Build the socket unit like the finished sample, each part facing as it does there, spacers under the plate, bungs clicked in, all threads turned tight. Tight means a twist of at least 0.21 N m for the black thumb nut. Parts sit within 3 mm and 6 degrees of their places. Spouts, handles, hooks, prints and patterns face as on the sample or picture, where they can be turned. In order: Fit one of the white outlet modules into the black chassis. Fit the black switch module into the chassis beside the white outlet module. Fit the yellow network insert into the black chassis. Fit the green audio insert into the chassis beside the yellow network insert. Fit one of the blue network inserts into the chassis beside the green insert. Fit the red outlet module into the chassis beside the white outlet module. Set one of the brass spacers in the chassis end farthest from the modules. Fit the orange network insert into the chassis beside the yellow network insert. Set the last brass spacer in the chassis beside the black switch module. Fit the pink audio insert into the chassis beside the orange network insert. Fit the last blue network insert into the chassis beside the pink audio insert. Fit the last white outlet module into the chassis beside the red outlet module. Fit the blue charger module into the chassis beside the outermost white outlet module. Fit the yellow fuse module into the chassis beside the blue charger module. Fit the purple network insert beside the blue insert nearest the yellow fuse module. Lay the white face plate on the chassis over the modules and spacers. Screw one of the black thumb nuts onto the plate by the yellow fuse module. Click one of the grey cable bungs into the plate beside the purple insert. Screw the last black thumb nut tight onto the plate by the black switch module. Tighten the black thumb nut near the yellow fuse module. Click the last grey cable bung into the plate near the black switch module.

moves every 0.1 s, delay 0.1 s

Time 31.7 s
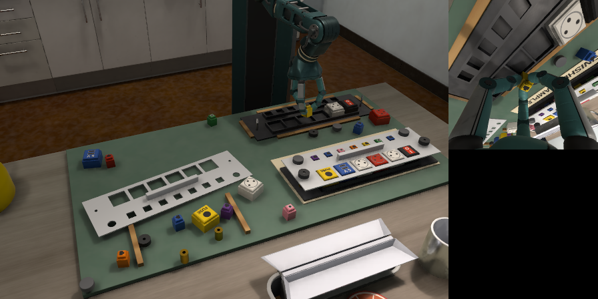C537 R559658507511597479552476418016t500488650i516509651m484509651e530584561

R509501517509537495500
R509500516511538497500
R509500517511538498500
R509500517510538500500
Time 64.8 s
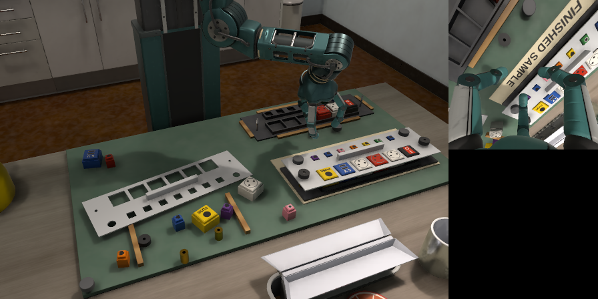C537 R562651473519598500553490415061t500460652i533519652m467519652e499584480

R486475488499508486500
R474469475500515484500
R462477462501522487500
R456490453503527492500
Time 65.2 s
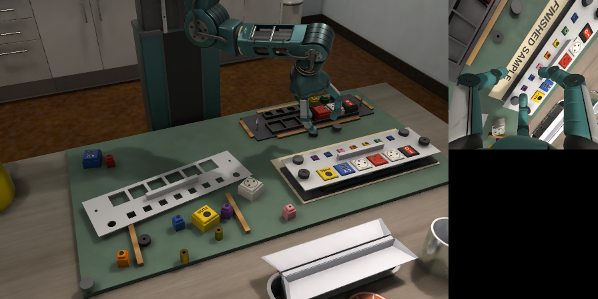C537 R557642468535593496541481411061t500460652i533519652m467519652e485586485

R453498449503530496500
R453500448502531498500
R453501448501532500500
R452501448501532501500
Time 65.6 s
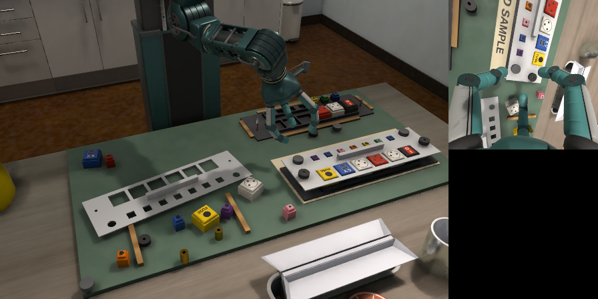C537 R539639448540590484502482402061t500460652i533519652m467519652e477585493

R452501447502532503500
R452501447503532504500
R453501446504532505500
R453500447505532505500
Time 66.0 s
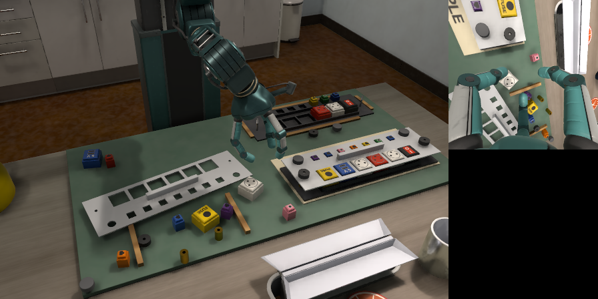C537 R519639427528592472460485410061t500460652i533519652m467519652e481585491

R453500446508532505500
R452500446511532505500
R452500445513532504500
R453499446514531503500
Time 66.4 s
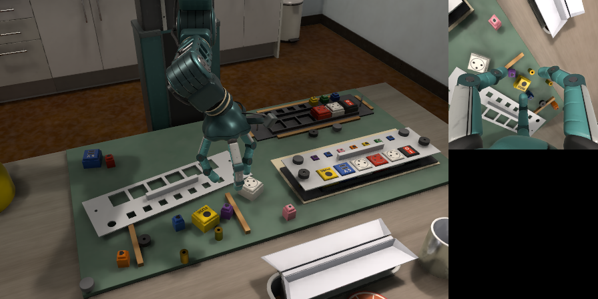C537 R500639406510596475425491434061t500460652i533519652m467519652e482585475

R456499449515530502500
R461500455515526501500
R472502468511519501500
R483503481507511501500
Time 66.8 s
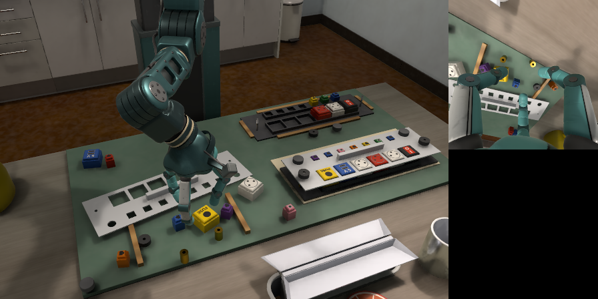C537 R481639386501600494405499469061t500460652i533519652m467519652e476577449

R493503494503505500500
R498501499
hold
hold
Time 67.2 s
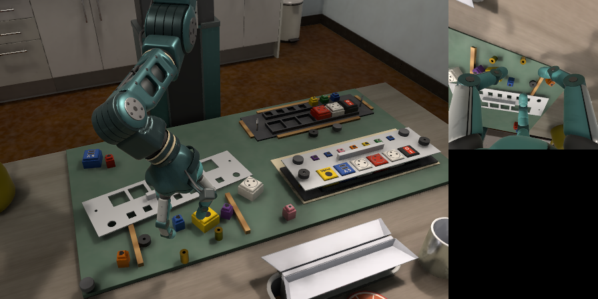C537 R476640381501600501402501480061t500460652i533519652m467519652e472572441

hold
hold
R500502500
R500508500e500508500
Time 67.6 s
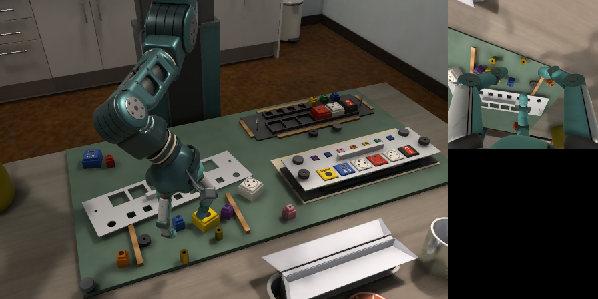C537 R476640381500600500402500479061t500460652i533519652m467519652e473572441

R500516500e500518501
R500524500e500524501
R500528500e500524500
R500528500e500523499
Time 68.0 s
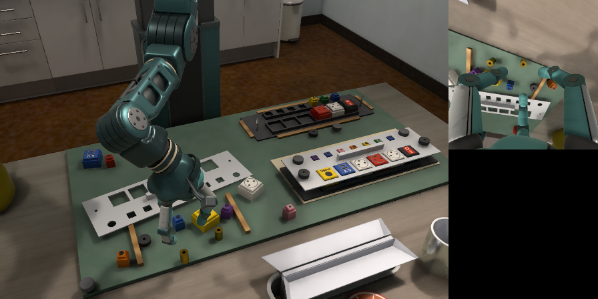C537 R476646381500600500402500479061t500460652i533519652m467519652e473578441

R500525500e500523500
R500523500e500523500
R500522500e501523501
R500518500e501524502
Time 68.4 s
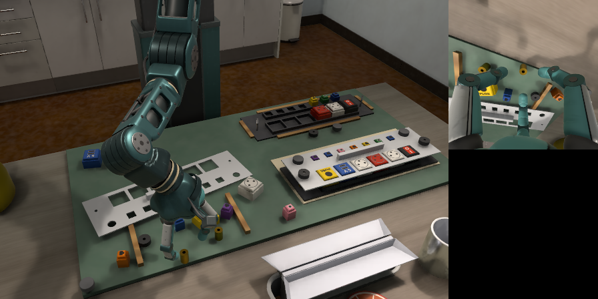C537 R476657381500600500402500479061t500460652i533519652m467519652e473587441

R500510500e501517502
hold
hold
hold
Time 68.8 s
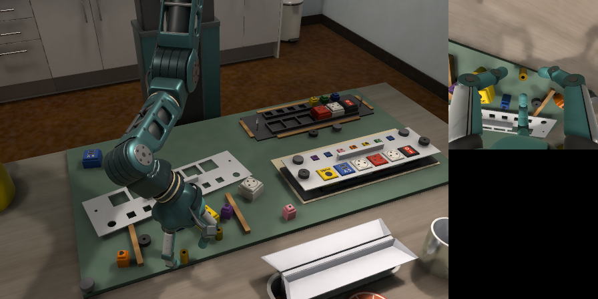C537 R476662381500600500402500479061t500460652i533519652m467519652e473594441

hold
hold
R501501499500500501500
hold
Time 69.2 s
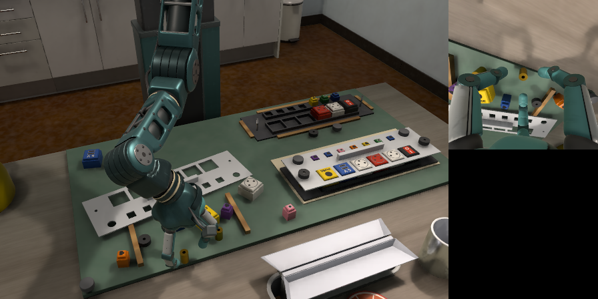C537 R476662381500600500402500479061t500460652i533519652m467519652e473594441

R500500500
hold
hold
hold
R500505500t500503500i498499500m502499500
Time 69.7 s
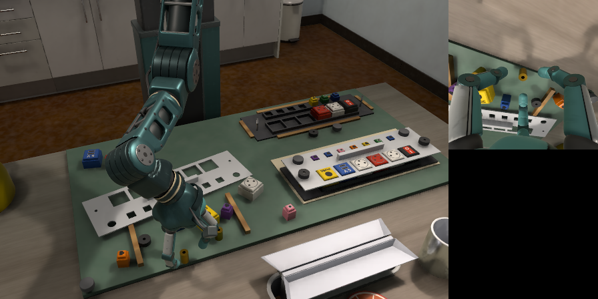C537 R476662381500600500402500479061t500460652i533519652m467519652e473594441

R500510500t500508500i493496500m507496500
R500514500t500512500i490494500m510494500
R500514500t500512500i490494500m510494500
R500509500t500512500i490494500m510494500
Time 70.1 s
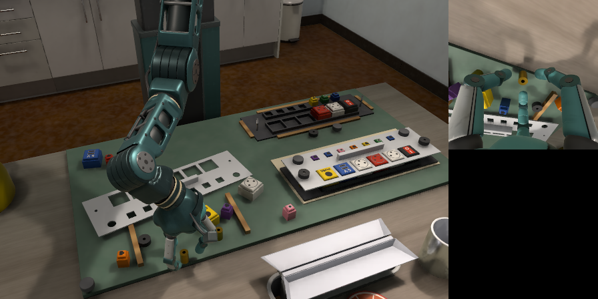C537 R476666381500600500402500479044t500470652i526515652m474515652e473593440

Rt500512500i490494500m510494500
Rt500511500i489494500m510494500
Rt500502499i496498499m503498499
Rt500508497i490494495m510494496
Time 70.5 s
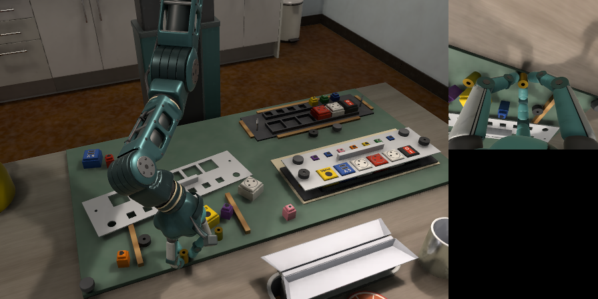C537 R476667381499600500402500479017t500484653i515509653m485509652e473593440

R500500500500500499500t500513494i484491490m515491491
Rt500509497i490494495m510494495
Rt500509495i489494494m511494494
Rt500510495i488493494m512493494
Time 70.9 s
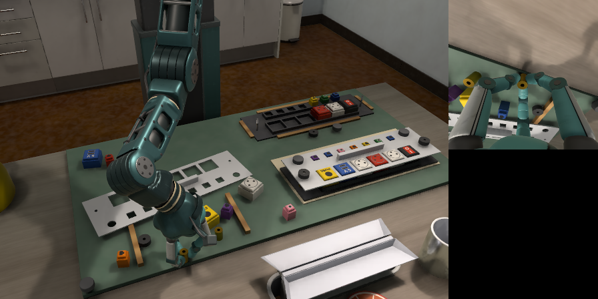C537 R476668381500600500402500479012t500485652i512507651m488507651e472593440

Ri488493493m512493493
Rt500511495
Ri487493493m513493493
Rt500512494
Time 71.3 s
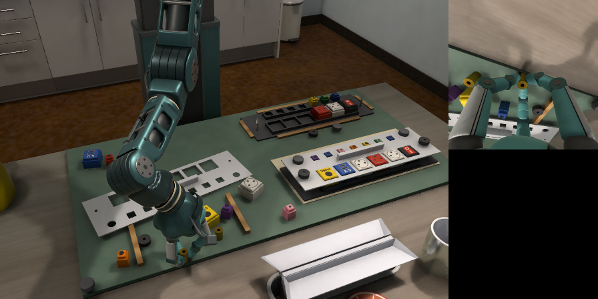C537 R476668381500600500402500479012t500485652i512507651m488507651e472593440

Ri487492492m513492492
hold
Rt500513494i486492492m514492492
R501499500t500513493i486491491m514491491
R501491501499500500500t500514493i485491491
R502482502497499500500m515491491
R507472510495497500500
